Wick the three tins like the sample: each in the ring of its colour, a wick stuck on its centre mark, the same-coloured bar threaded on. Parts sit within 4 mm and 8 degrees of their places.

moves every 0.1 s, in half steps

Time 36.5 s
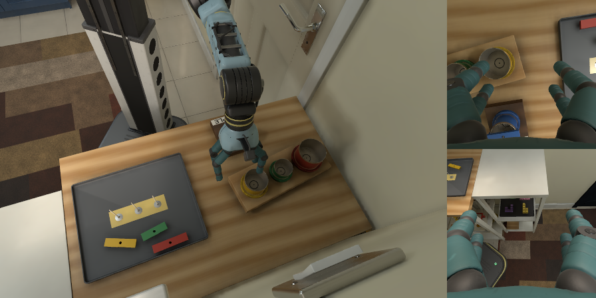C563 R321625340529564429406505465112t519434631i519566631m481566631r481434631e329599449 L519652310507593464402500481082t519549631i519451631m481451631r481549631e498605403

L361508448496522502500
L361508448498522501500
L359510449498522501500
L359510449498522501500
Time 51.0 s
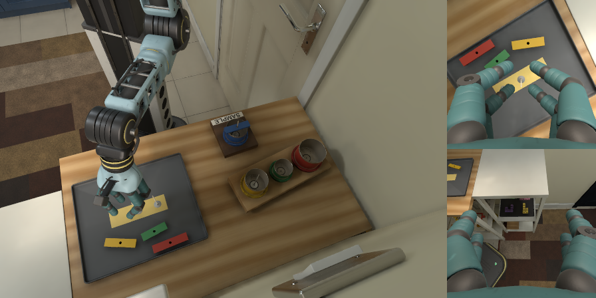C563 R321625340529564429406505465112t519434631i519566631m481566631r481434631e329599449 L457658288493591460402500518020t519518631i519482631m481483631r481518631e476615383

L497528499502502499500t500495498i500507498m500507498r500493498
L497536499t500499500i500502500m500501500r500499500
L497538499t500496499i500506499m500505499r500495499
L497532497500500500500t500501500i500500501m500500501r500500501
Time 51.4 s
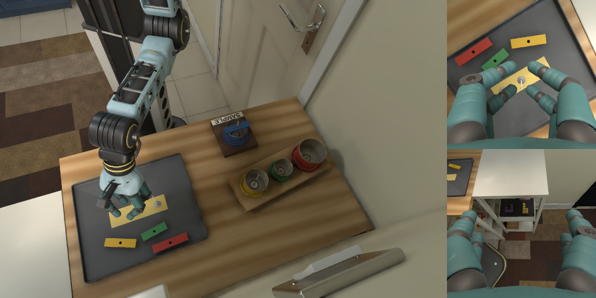C563 R321625340529564429406505465112t519434631i519566631m481566631r481434631e329599449 L457662288493592461402500519013t519515630i519486630m481486630r481514630e476615383

L497526499t500497499i500505499m500506499r500495499
L497516499t500500501i500501500m500501500r500500501
Lt500496499i500505498m500505498r500495498
Lt500501501i500497501m500496501r500503501
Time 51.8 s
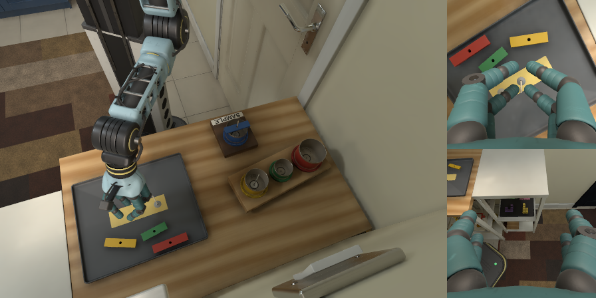C563 R321625340529564429406505465112t519434631i519566631m481566631r481434631e329599449 L457665288493592461402500518007t519513630i519489630m481490630r481511630e475615383

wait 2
Lm500502500r500498500
Lm500502500r500498500
Lm500502500r500498500
Lm500502500r500498500
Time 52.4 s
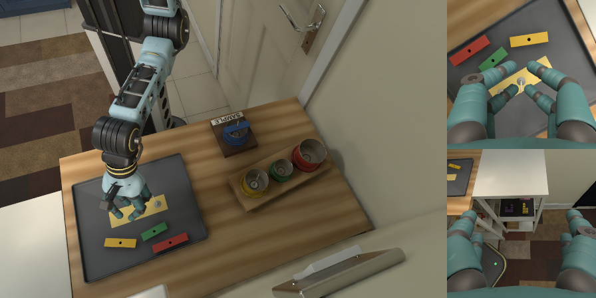C563 R321625340529564429406505465112t519434631i519566631m481566631r481434631e329599449 L457665288493592461402500518012t519514631i519486631m481489631r481511631e475615383

Lm500503499r500497499
hold
Lm500503499r500497499
hold
Lm500502500r500498500
Lr500498500
hold
Lm500502500r500498500
Lr500497499
Lm500503499
L497494497m500504498r500496498
L497476497e516498506
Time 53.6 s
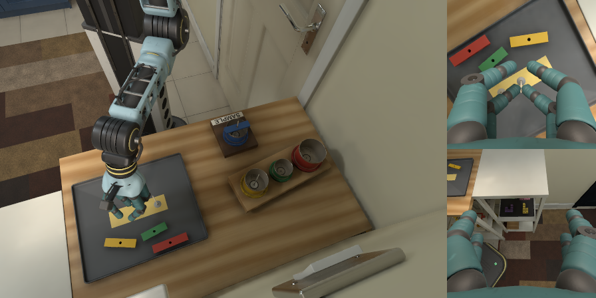C563 R321625340529564429406505465112t519434631i519566631m481566631r481434631e329599449 L457665288493592461402500518012t519514631i519486631m481492630r481508630e475615383

L499446498
L503416501500498500500
L515394504500494500500
L537386510502490499500
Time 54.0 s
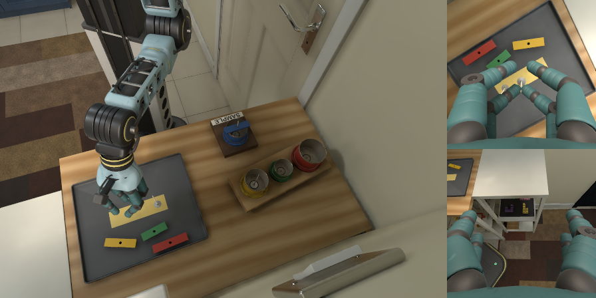C563 R321625340529564429406505465112t519434631i519566631m481566631r481434631e329599449 L458653288493591460402500518012t519514631i519486631m481492630r481507630e477615382

L565390517502486499500
L589404524502482499500
L610420530502480499500e545492522
L622436533502480499500e547490527
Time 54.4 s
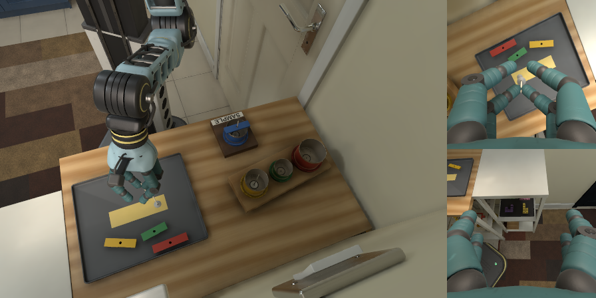C563 R321625340529564429406505465112t519434631i519566631m481566631r481434631e329599449 L471637292496592460400499509012t519514631i519486631m481492630r481507630e481614383

L629450534502480499500e547490532
L635462536502480499500
L637472537501480497500
L637482537501480497500
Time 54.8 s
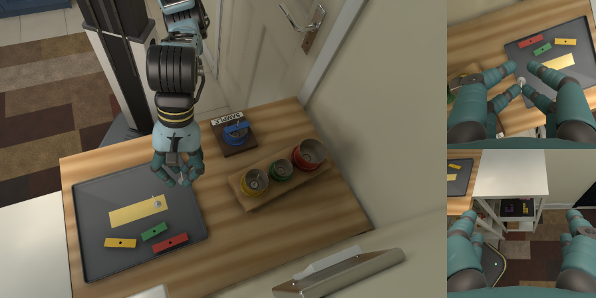C563 R321625340529564429406505465112t519434631i519566631m481566631r481434631e329599449 L493629298500592460400499498012t519514631i519486631m481492630r481507630e487613387

L640490538499480498500
L640498538499480498500
L640506538501480497500
L641512540501478497500e534486522
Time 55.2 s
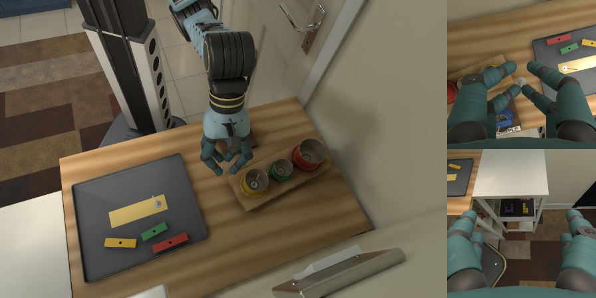C563 R321625340529564429406505465112t519434631i519566631m481566631r481434631e329599449 L515628304504592460401499488012t519514631i519486631m481492630r481507630e491611390

L640520538501478497500e535484519
L640528538499478498500
L633540537501480497500
L628552537501480497500
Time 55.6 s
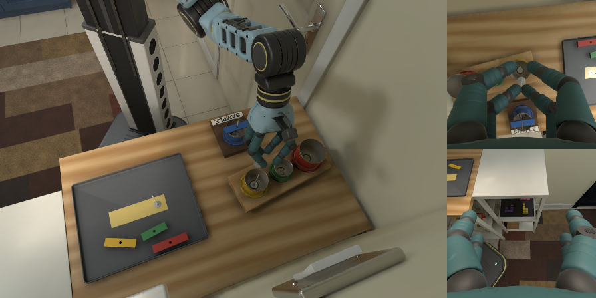C563 R321625340529564429406505465112t519434631i519566631m481566631r481434631e329599449 L538632310509592461403499477012t519514631i519486631m481492630r481507630e496609392

L613564533501482497500
L591572527499484498500
L563572518499488498500
L536564512
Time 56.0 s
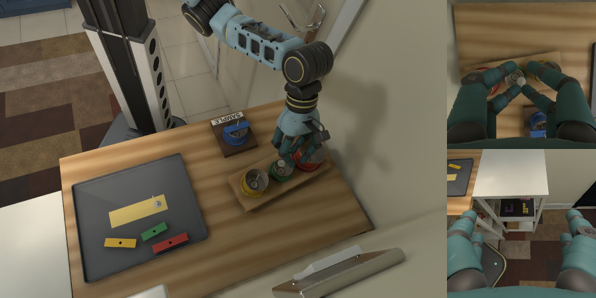C563 R321625340529564429406505465112t519434631i519566631m481566631r481434631e329599449 L555642315512592462405499468012t519514631i519486631m481492630r481507630e498608392

L518548505
L505530502
L500514500502498499500
hold
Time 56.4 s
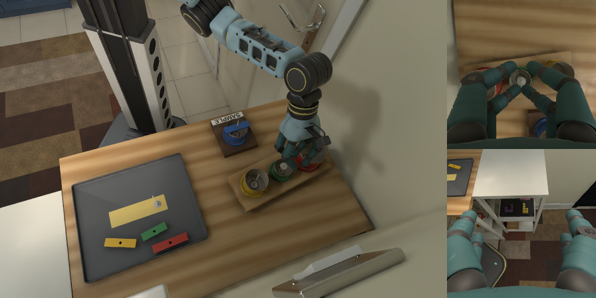C563 R321625340529564429406505465112t519434631i519566631m481566631r481434631e329599449 L557648315513592462406499467012t519514631i519486631m481492630r481507630e498608392

hold
hold
L497514499499500498500
L497526499
